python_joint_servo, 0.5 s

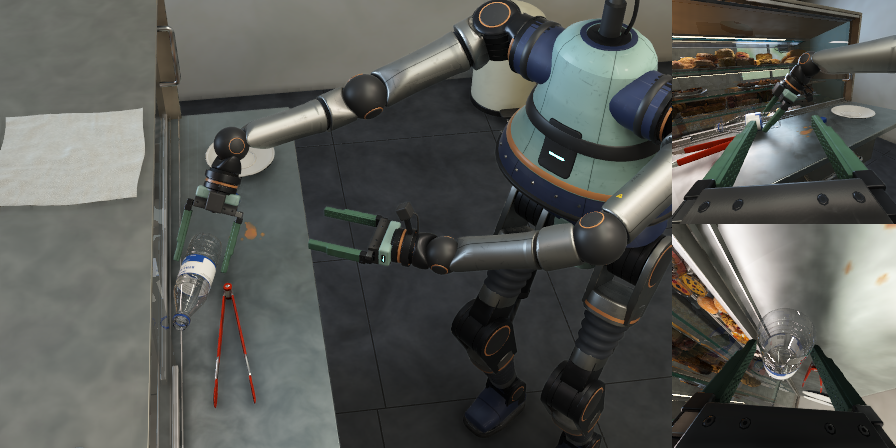R joints 65 26 -19 25 57 -58 -68, 716 -379 35, 62 27 -73, -61 76 -24, 80. L joints 78 1 -114 68 -76 -28 -14, 548 -216 117, 46 -89 0, -89 -46 1, 80. Torso joints 387. Camera 1425 743 1352, -50 -53 -69, -72 70 -1
right.servo_j([1.140, 0.448, -0.323, 0.442, 1.000, -1.016, -1.187])
right.gripper.move(0.080)
left.servo_j([1.369, 0.013, -1.996, 1.183, -1.318, -0.487, -0.250])
left.gripper.move(0.080)
torso.move(0.387)

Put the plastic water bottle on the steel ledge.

right.servo_j([1.140, 0.450, -0.322, 0.442, 1.000, -1.016, -1.189])
right.gripper.move(0.076)
left.servo_j([1.369, 0.013, -1.996, 1.183, -1.319, -0.488, -0.249])
